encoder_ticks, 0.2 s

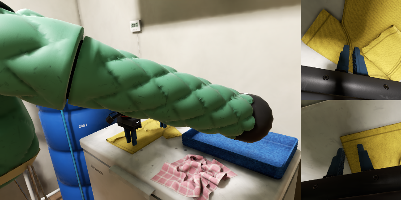R joints 63 29 -92 117 -119 88 -90, 557 29 49, 0 0 -100, 0 100 0, 28. L joints 85 25 -113 91 -96 65 -112, 785 38 35, 0 -1 -100, 0 100 -1, 9. Torso joints 823. Base. Camera 54 -635 504, 66 68 -31, 69 -72 -10
2763,2373,1006,3383,697,3053,1021,28,3012,2338,768,3087,951,2787,778,9,823,0,0,2048

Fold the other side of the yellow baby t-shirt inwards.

2757,2373,1001,3377,689,3046,1018,28,3023,2325,778,3088,964,2804,786,15,823,0,0,2048
